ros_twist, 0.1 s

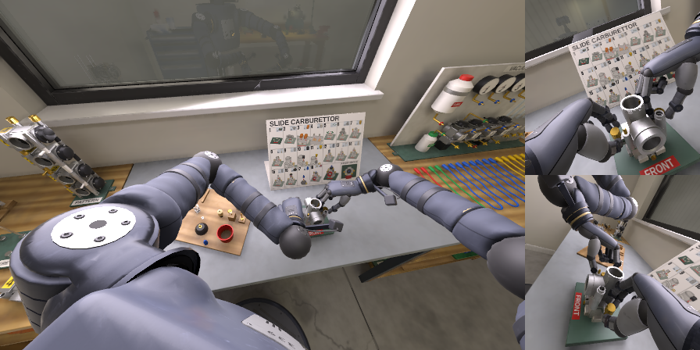R 517 27 82, -33 15 -93, -27 93 25, 16, tips 14 31 125, 24 62 125, 6 61 125, -10 41 66, -21 39 60. L 448 100 82, 39 -10 -91, -72 -65 -24, 17, tips 15 -31 124, 24 -63 125, 6 -63 125, -10 -40 66, -21 -39 59. Base. Head 32 48. Camera 116 42 632, 56 36 -74, 54 -84 0

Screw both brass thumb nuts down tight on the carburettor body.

right_twist: {linear: {x: -0.001, y: -0.005, z: -0.002}, angular: {x: -0.09, y: -0.02, z: 0.31}}
right_gripper: {position: 0.015}
right_thumb: {thumb_x: 0.000, thumb_y: 0.000, thumb_z: 0.000}
right_index: {index_x: 0.001, index_y: -0.015, index_z: 0.000}
right_middle: {middle_x: 0.000, middle_y: 0.043, middle_z: 0.001}
right_ring: {ring_x: 0.000, ring_y: 0.000, ring_z: 0.000}
right_little: {little_x: 0.000, little_y: 0.000, little_z: 0.000}
left_twist: {linear: {x: -0.020, y: -0.043, z: -0.011}, angular: {x: -0.05, y: 0.07, z: 0.25}}
left_gripper: {position: 0.010}
left_thumb: {thumb_x: 0.001, thumb_y: -0.010, thumb_z: 0.000}
left_index: {index_x: -0.009, index_y: -0.042, index_z: 0.001}
left_middle: {middle_x: 0.000, middle_y: 0.011, middle_z: 0.000}
left_ring: {ring_x: 0.000, ring_y: 0.000, ring_z: 0.000}
left_little: {little_x: 0.000, little_y: 0.000, little_z: 0.000}
cmd_vel: {linear: {x: 0.000, y: 0.000}, angular: {z: 0.00}}
head: {pan: 0.00, tilt: 0.00}
